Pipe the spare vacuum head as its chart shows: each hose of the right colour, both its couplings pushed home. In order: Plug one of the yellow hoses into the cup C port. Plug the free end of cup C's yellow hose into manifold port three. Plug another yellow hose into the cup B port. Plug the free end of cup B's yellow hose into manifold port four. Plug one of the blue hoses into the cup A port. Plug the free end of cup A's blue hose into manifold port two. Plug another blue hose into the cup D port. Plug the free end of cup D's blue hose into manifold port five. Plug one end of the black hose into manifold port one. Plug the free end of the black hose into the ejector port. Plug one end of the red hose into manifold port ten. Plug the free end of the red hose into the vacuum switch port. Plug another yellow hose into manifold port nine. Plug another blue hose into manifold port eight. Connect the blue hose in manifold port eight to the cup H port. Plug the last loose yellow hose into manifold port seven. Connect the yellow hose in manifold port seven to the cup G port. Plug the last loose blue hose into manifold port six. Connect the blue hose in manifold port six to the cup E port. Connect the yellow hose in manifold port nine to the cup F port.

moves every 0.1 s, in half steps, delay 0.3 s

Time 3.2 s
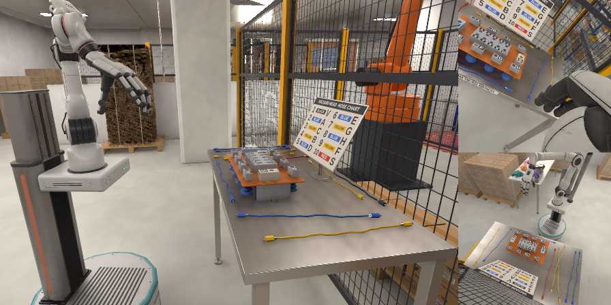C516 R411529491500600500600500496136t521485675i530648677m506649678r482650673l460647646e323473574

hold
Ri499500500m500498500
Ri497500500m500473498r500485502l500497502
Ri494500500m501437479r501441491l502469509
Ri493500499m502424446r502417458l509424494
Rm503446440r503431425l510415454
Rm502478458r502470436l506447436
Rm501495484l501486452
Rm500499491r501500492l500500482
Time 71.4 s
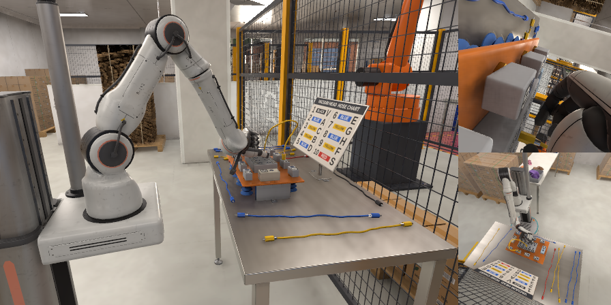C516 R536587551580539545452497588017t525540655i524595656m509561603r485558590l469557580e455471458

R449468472487502517500r500499502l500500502
R464478480491502512500
R482490489l501499501
Rl501499501
hold
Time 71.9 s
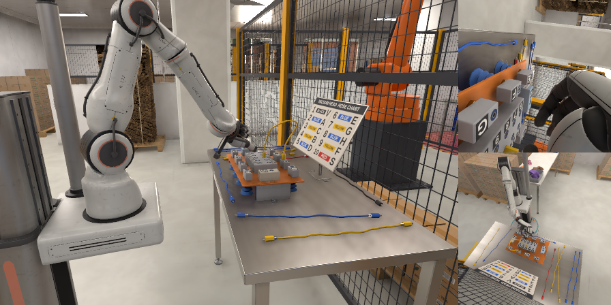C516 R521579543573555540452499588016t525540655i525593656m509561605r486557593l469557583e438462446

R501498498
hold
B501505500
B502514500
B503524500
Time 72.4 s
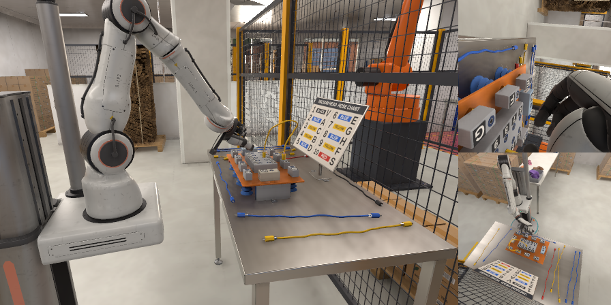C516 R520578542572557539453500588016t525540655i525593656m509561605r486557594l470556584e437462445

B504534500
B505543500
B506549500
B507555501
B508560501
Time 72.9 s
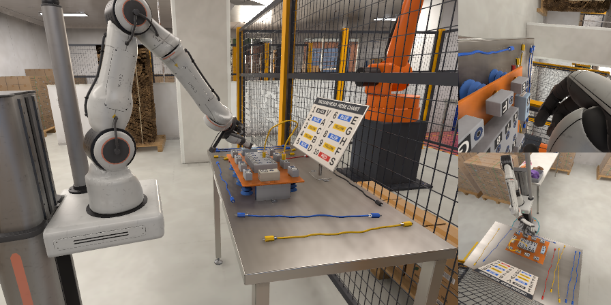C516 R518578554572557539452500588016t525540655i525593656m509561605r486557594l470556584e434462460

B509565500
B509567500
B509568500
B508566501
B508564501
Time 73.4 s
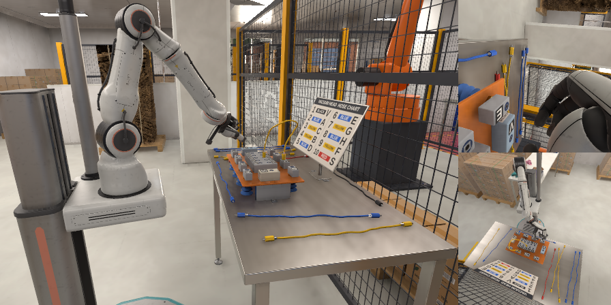C516 R512578586572557539452500588016t525540655i525593656m509561605r486557594l470556584e428462493

B508559500
B507554500
B506547500
B505540500
B504531500
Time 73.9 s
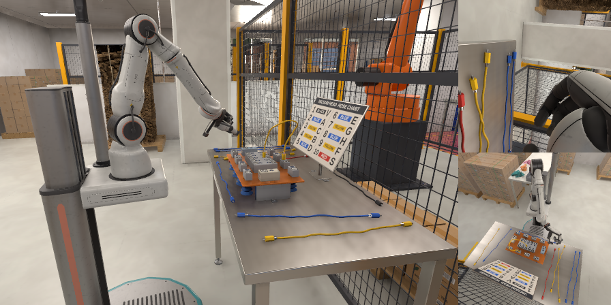C516 R505578621572557539452500588016t525540655i525593656m509561605r486557594l470556584e422462526

B503521500
B502511500
hold
hold
hold
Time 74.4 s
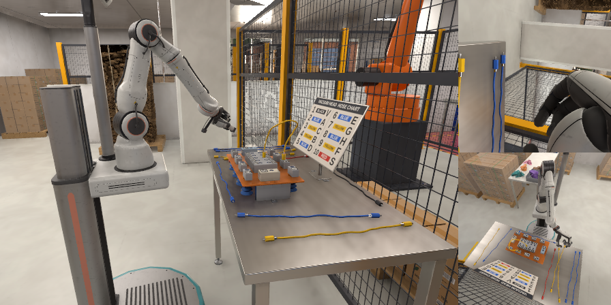C516 R502578638572557539452500588016t525540655i525593656m509561605r486557594l470556584e420462540

hold
R499502502502506501500
R499508502503512503500
R497514503507520504500
R497518505509526504500
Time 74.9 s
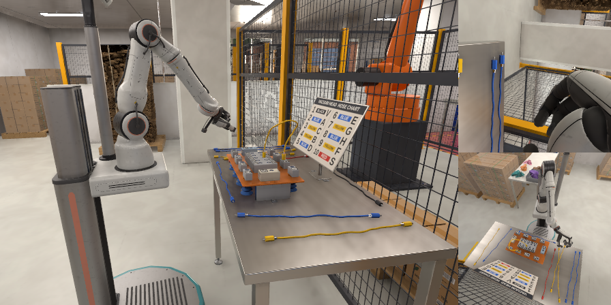C516 R502578638572557539452500588016t525540655i525593656m509561605r486557594l470556584e420462541

R494520507507530504500
R494522507507532506500
R495522505507532506500
R495520505505532503500
R495522505505534503500
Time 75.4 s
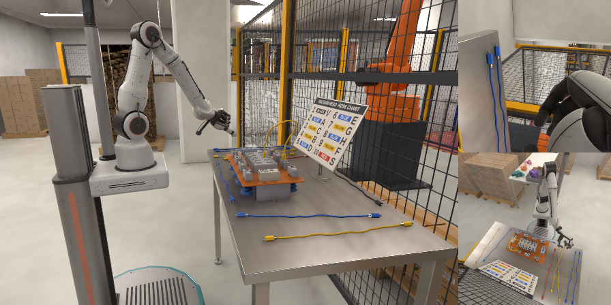C516 R502583640577559525474493596016t525540655i525593656m509561605r486557594l470556584e420463547

R493520504505534505500
R493520504503536505500
R493520504503536505500
R490520506501538504500
R491520504501540504500
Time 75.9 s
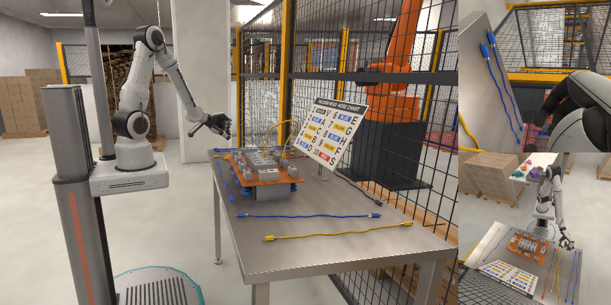C516 R501590640578563503506487599016t525540655i525593656m509561605r486557594l470556584e420466556

R489520503501542504500
R489520503499542504500
R486518505498546506500
R485518502498548506500
R483520502496550507500
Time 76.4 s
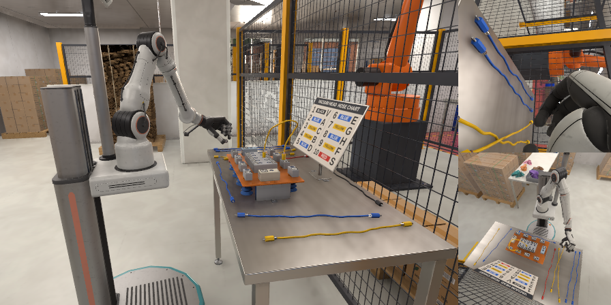C516 R499596640570567476543487590016t525540655i525593656m509561605r486557594l470556584e419471568

R483520502496552509500
R483520502496552509500
R484518500494550509500
R486514498494540509500
R490508499496528507500
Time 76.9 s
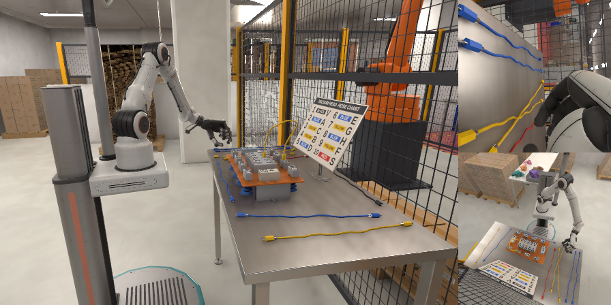C516 R494602639547571447579493561016t525540655i525593656m509561605r486557594l470556584e419481583

R494502498497514503500
hold
R499498498
hold
hold
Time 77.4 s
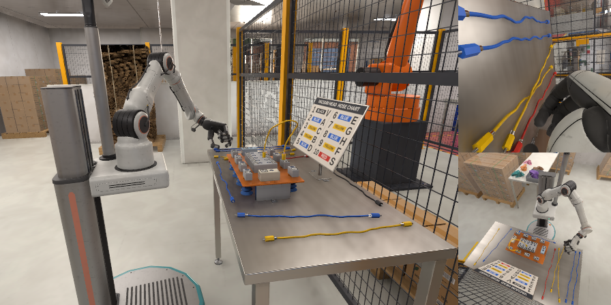C516 R490605639527571434593500538016t525540655i525593656m509561605r486557594l470556584e421488590

hold
R501498498
hold
hold
R501498498
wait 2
R511504480
R526510465
R534516455
R534522455
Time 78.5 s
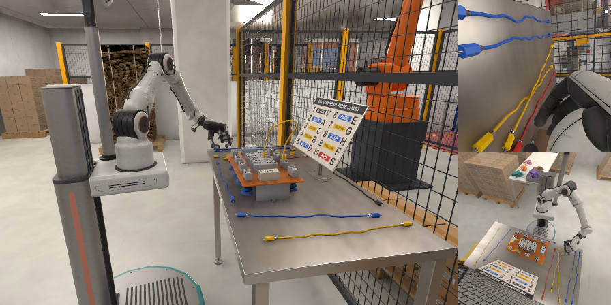C516 R490605638527570434592500538016t525540655i525593656m509561605r486557594l470556584e421488590

R531530459
R526534465
R517536474
R510534484
R504528493
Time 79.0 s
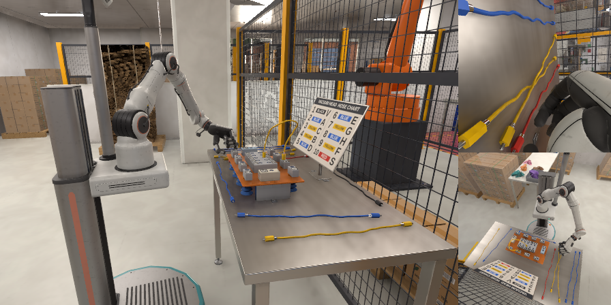C516 R499612628527570434593500538016t525540655i525593656m509561605r486557594l470556584e426487587

R499520502
R491510518
R484502531
R482498539
R482496537
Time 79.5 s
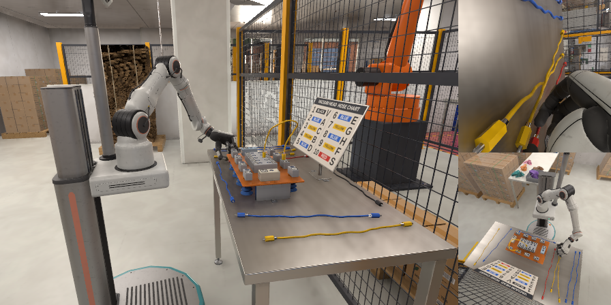C516 R501620626527570434593500538016t525540655i525593656m509561605r486557594l470556584e429491590

R488488524
R495476511
R500464500
R499460496
R500474494
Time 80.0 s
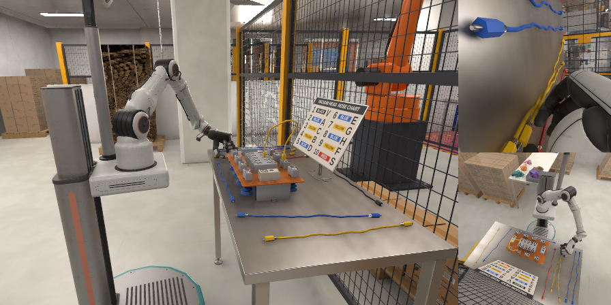C516 R497618635527570434593500538016t525540655i525593656m509561605r486557594l470556584e426494593

R499488496500502500500
hold
hold
R499498498507492498500
R499496498515482498500
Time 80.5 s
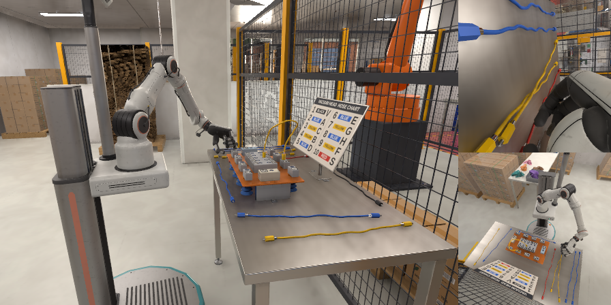C516 R497612634526571434593500537016t525540655i525593656m509561605r486557594l470556584e426491591

R499494496523472498500
R502494494530468497500
R500496494531466500500
R501496496529466501500
R501496496526468505500
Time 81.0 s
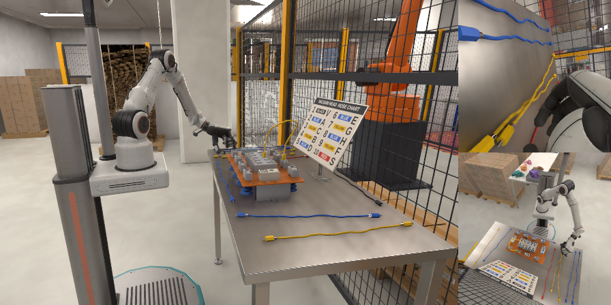C516 R498612635539579452584491553016t525540655i525593656m509561605r486557594l470556584e424482583

R503498497525470507500
R503498497523472508500
R501498498520474509500
R501498498518476509500
R502498499516476510500
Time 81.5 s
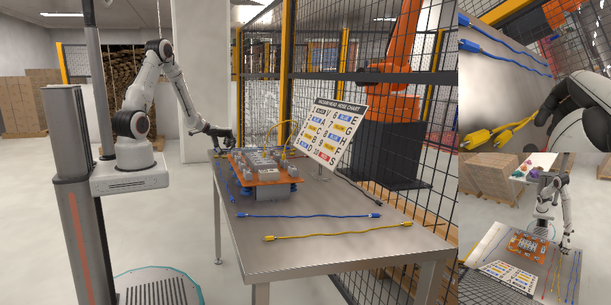C516 R499613637545588483566480572016t525540655i525593656m509561605r486557594l470556584e426474570

R504498499514476510500
R505498497513476512500
R502498499513478512500
R502498499511480513500
R504498499509478513500
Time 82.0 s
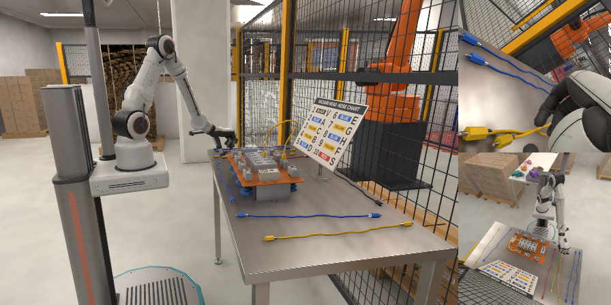C516 R500613639538592505550475583016t525540655i525593656m509561605r486557594l470556584e430472563

R506496500509478513500
R504496499509478515500
R503498497508478517500
R505498497506476518500
R506498500504476518500
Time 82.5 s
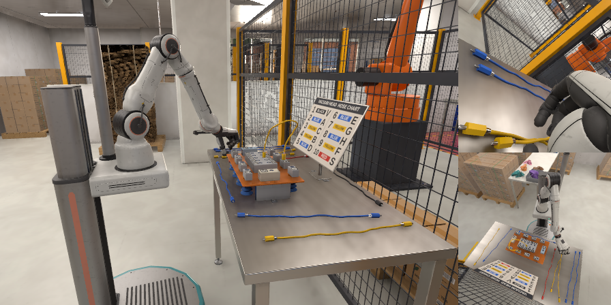C516 R500613641526595518536473589016t525540655i525593656m509561605r486557594l470556584e436472559

R506496500501476519500
R504496499501474521500
R507494498498472522500
R507494498493472525500
R507492498489470528500
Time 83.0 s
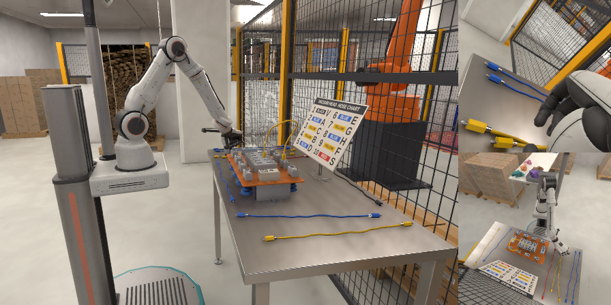C516 R500612642505597524518475595016t525540655i525593656m509561605r486557594l470556584e445476557

R505490497484466529500
R505490497480468528500
R505490497476468527500
R502490499480474522500
R501492498483482516500
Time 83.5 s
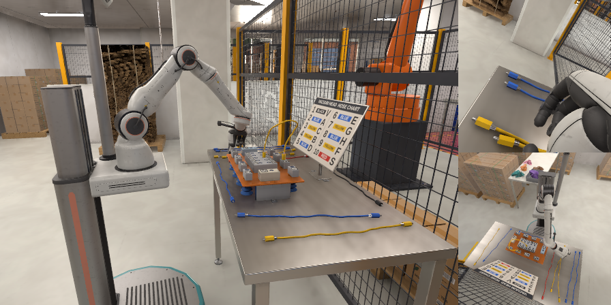C516 R500611641475596509494489599016t525540655i525593656m509561605r486557594l470556584e456486561

R499494498489490510500
hold
hold
hold
R490512499500498500500
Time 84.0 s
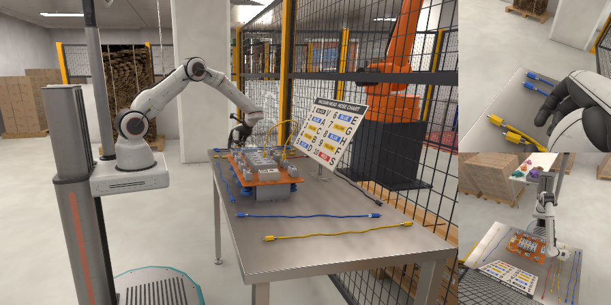C516 R499609640463593492480500598016t525540655i525593656m509561605r486557594l470556584e462495566

R481526501500496500500
R475538502
R475540502
R477536500501498498500
R484528498
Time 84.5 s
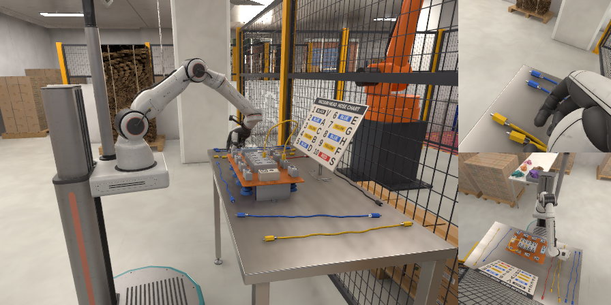C516 R496615641463593491478500598016t525540655i525593656m509561605r486557594l470556584e462497567

R486524496
R491518496
R495508497
Rt499500500
hold
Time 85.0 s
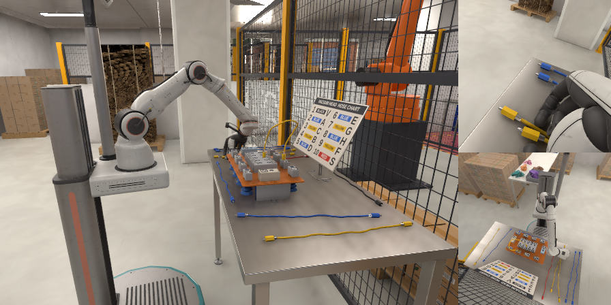C516 R492622641464593491477500597016t525540654i525593656m509561605r486557594l470556584e463499569

hold
Rt499504501i500496501
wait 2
Rt499502501i500496501
Ri500496501
Rt499502500i500496500
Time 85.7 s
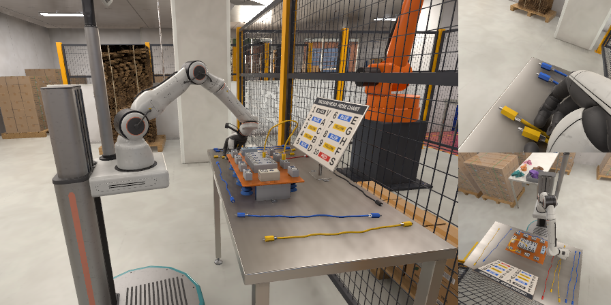C516 R492622641464593491477500597011t525543654i525590656m509561605r486557594l470556584e463498569

Rt499503500i500496500
Ri500496500
Rt499503501i500496501
Rt500498501i501496501
Ri501495500
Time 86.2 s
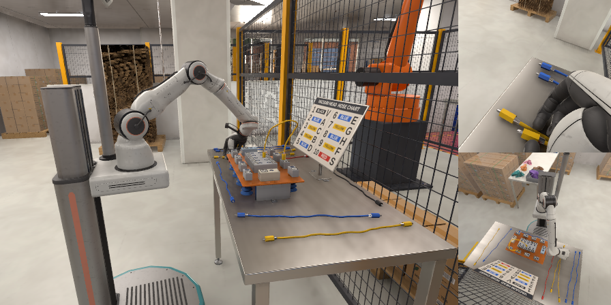C516 R492622641464593491477500597006t525546654i525585656m509561605r486557594l470556584e463498569

hold
Ri500495500
Rt499501500i499500500
Rt500504500i500498499m500500499r500501499l501500499
Rt500506499i501497498m500500496r500500496l501501497
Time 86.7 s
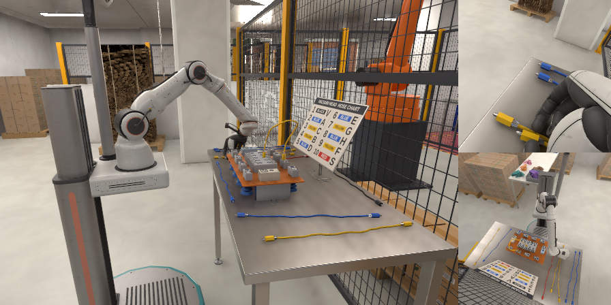C516 R492622641464593491477500597005t525545654i526581657m509561605r486557594l470556584e463498569

Rm500500495l501500496
Rm500500495r500500496l500500496
Rm500500496r500500496l500500497
hold
Ri500496499m500501497r500501497l500501498
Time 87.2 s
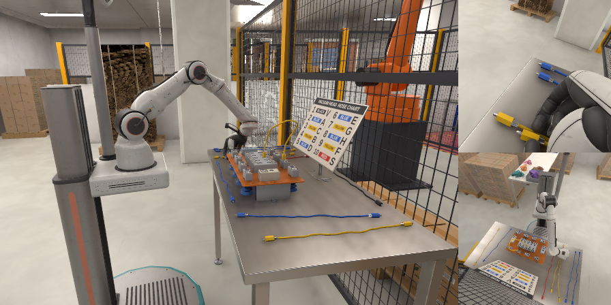C516 R492622641464593491477500597004t525547654i526581656m509562601r486557590l470556581e463498569

R497502497m500501499r500502499l501501500
R497496497m500500501r500501501l501500501
R497490497m500500503l501499502
R497484497i501495498r500500502l500499502
R497478497502500499500m500500502
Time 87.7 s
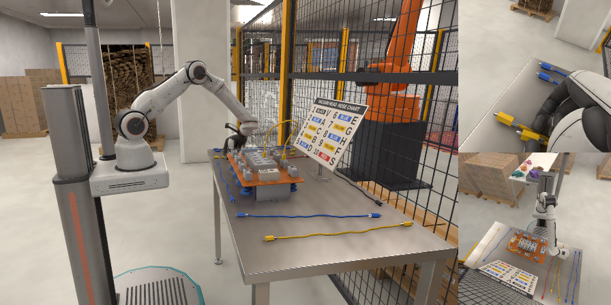C516 R492622641464593491477500597004t525547654i526581657m509562596r486558586l470557578e463498569

R497470497503500495500t500504499
R494456498505500487500m500500501
R487438501508498477500m500500501
R481418503512498470500
R474404506515498467500l501500501
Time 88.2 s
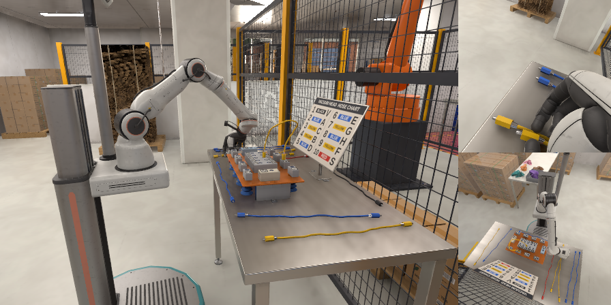C516 R492617641467594493478499597003t525547654i526581657m509562600r486558589l469556580e459492567

R469392506515498465500t501504499
R464390509515498465500
R462386511518498463500
R458386510520498464500t500505498i500494497
R459388508519496466500t500506498i501494497l500500499
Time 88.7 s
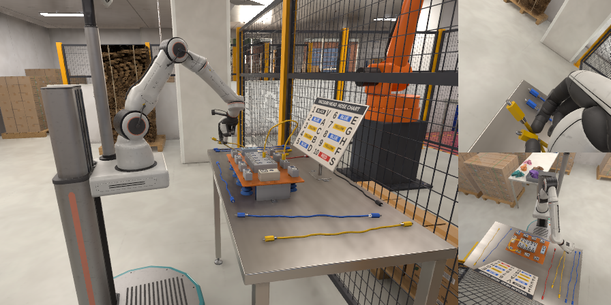C516 R487594643496600505476494597003t524547655i526581657m509562600r486558589l470556581e435470554

R459388508519494468500i501493497m500500499r500500499
R459386508519492468500t501507497
R464392503519490468500t501508497i501492496m500500499l501500499
R475402500516488469500t501509497i502491496m500500499r500501499
R488420497511488474500t501509496i502491495
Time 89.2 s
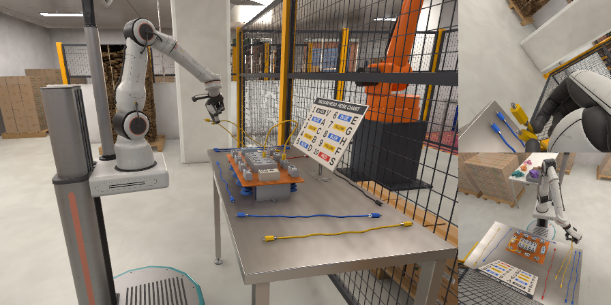C516 R478563647529593524469486594002t524548655i526580657m509562600r486558589l470556580e409459534

R497456497505492487500t501510496i502490495m500500499r499500499l500501499
R501486496501496496500t502510496m500501499r499500499
R502500499i502489494m500501498r500500498l500501498
Rt502512495m500501497r500501497l500501498
R499498498i502488494m500500496r500501496l501501497
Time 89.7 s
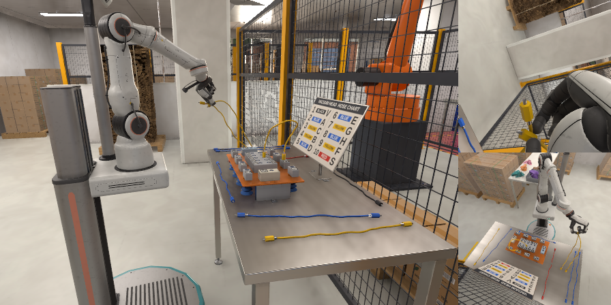C516 R475543648545582536458484589000t524549655i526579657m509562598r486558587l470557579e399459524

Rm500500496r500501496l501501497
Rm500500496r500501496l500501497
Rt502513494m500501496l500501497
Rr499502498
R501498496r499502498
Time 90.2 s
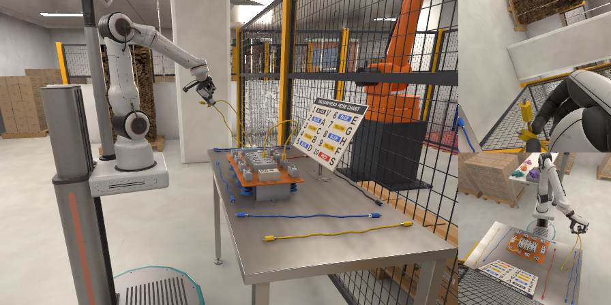C516 R475543648545582536458484589000t523549655i526578657m509563593r486559582l470558575e399459524

R511492499502502499500
R524484502503504497500
R538474506505506497500
R546468508505506495500
R551464509506508493500
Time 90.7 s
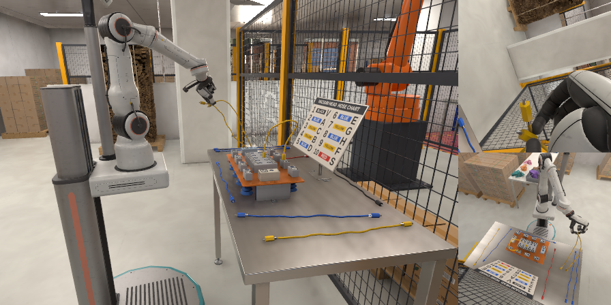C516 R475543648546581536458484589001t523549655i526578658m509564590r485561580l469559572e399459524

R553462510508508494500
R554462508507508496500t503515493i503486492
R554462508508508494500t503517492i503484491
R554462508508508494500t503519490i503482489
R554462508508508494500t503522489i504480487
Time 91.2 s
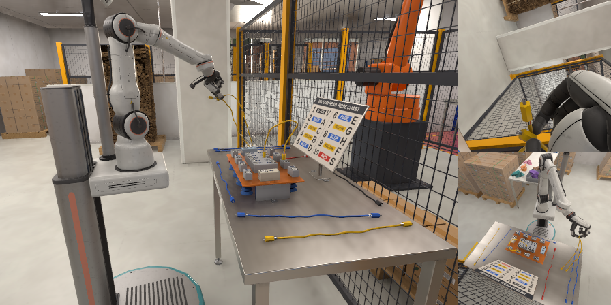C516 R490533652551577537464480591001t523549655i526578658m509564590r485561579l469559572e404459529

R556460508508508492500i504479487
R554462508508508492500t504523488i503478486
R553462510508508494500t505523488
R556460508508508494500t504523487
R556462508508508494500t504524487i504480487
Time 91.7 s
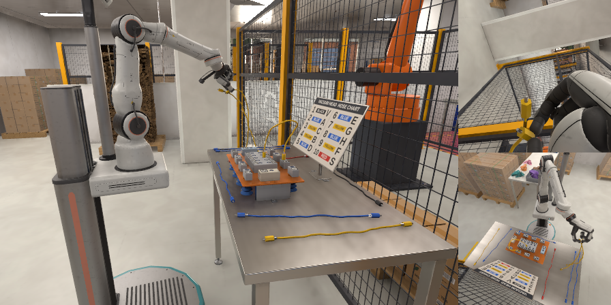C516 R506523655558572538469476592000t523551655i527576656m509564590r485561579l469559572e409459533

R554464508508506494500i505479487
R556466508506506493500
R558468509506506493500
R559472511506506493500
R560478514505506495500t504521489i504482489
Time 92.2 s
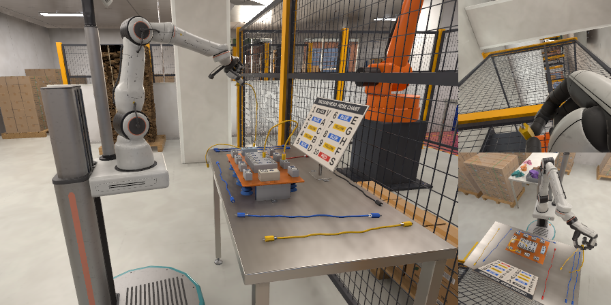C516 R521514658563567538474472592000t524551656i526575656m509564589r485561579l469559572e416461538

R562482514503504495500
R557488511503504495500
R532492504t504522488
hold
hold
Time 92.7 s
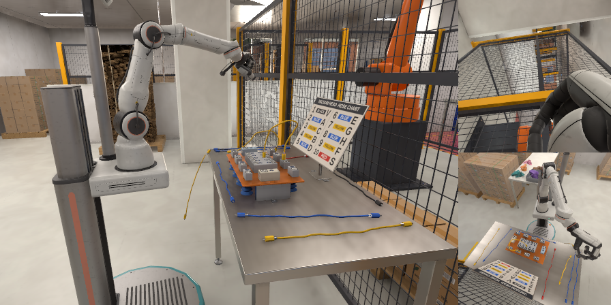C516 R539508663568564537477470593000t524557653i527571655m509564589r485561579l469559572e426464545

Rt504520489i504483489m500501498r500501498l500501499
Rt503515491i503488492m500501496r500501497l499501497
Rt502510494i502492495r500501497
Rt501505496i501497497m500501496r500501497l499501498
R497496495t501500499i501501500m500501497r500501497l500501498
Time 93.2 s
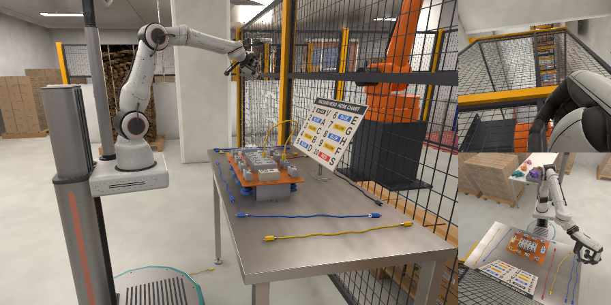C516 R541507663569563537478469593000t524557654i527571655m509564588r485562579l468560572e427464546

Rt500497500i499504501m500500501r500501500l501500501
Rm500498506r500499504l502498504 E509502
Rt500499500m500498509r500498507l502497506 E528505
Rt500501500i500500501m500498508r500497507l502497506 E555509
Ri500499500m500499506 E585514
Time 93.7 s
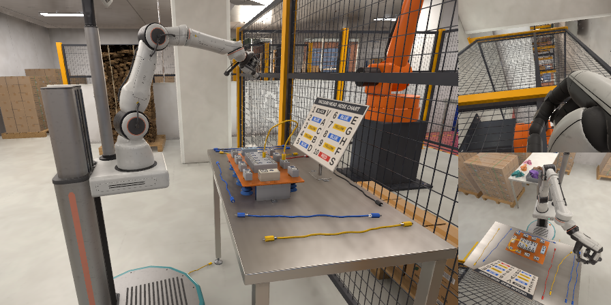C516 R541507663569563537478469593000t524555653i528573655m509565584r486562575l467561569e427464545

Rt500502500i500498500r500499503l501499503 E612518
E634522
Rm500500501 E652525
Rt501501500 E664527
Ri500498500 E668528
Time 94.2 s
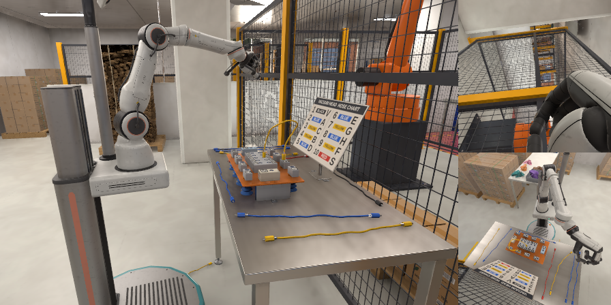C516 R541507663569563537478469593000t524555653i527575656m509562595r486559585l469557577e427464545

Rt501502500 E665527
Rt500502500 E657526
E643523
E622520
E596516
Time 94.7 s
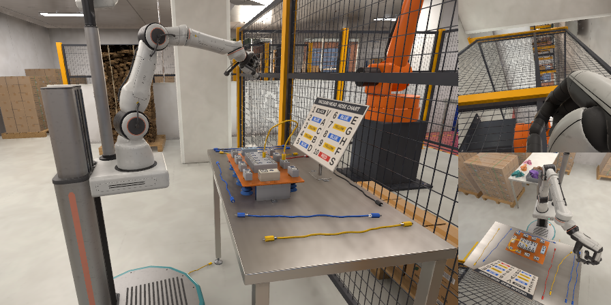C516 R541507663569563537478469593000t525556654i527574657m509562596r486559585l469557577e427464545

Ri500498499 E567511
hold
hold
hold
hold
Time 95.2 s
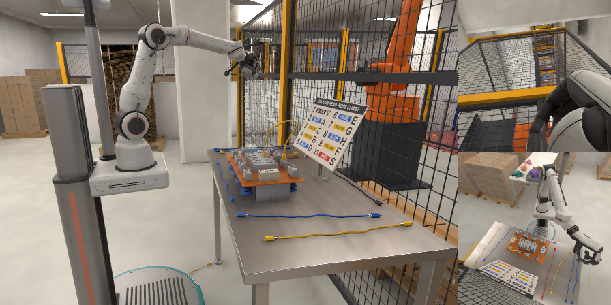C516 R541507663569563537478469593000t524556654i527574657m510562596r486559585l469557577e427464545

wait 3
E497500
E484498
E462495
E434491
E405488
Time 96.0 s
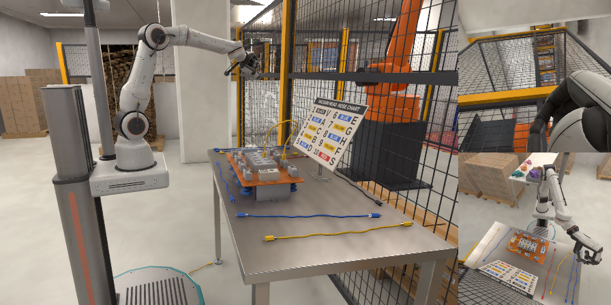C516 R541507663569563537478469593000t524556654i527574657m510562596r486559585l469557577e427464545

E379485
E358482
E343480
E334478
E332478
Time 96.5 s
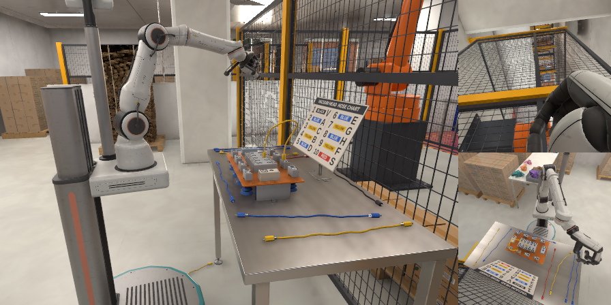C516 R541507663569563537478469593000t524556654i527574657m510562596r486559585l469557577e427464545

E337479
E348480
E365482
E388485
E416489
